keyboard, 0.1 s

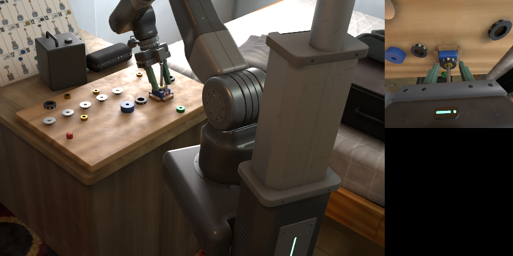R -54 727 1333, 33 91 -26, 62 0 78, 50. Base. Camera 797, 3 55 83, 100 -6 0

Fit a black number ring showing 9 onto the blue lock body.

> r1
